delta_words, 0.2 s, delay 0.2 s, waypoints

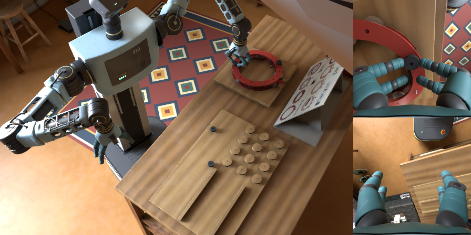R -304 1034 620, 0 100 0, 78 0 62, 112, tips 19 -66 131, 19 66 131, -19 66 131, -19 -66 131. L 214 1194 1170, 0 100 -1, -71 1 70, 22, tips 19 18 109, 19 -20 109, -19 -16 107, -19 16 107. Base. Camera 1248, -6 81 58, 100 7 0

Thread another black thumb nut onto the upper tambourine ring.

R right 0 tipaway 0t500500500r500500500 L right 4 near 20 cw 66 close 15t500499500i500504498m500500500r500500500 B500500500
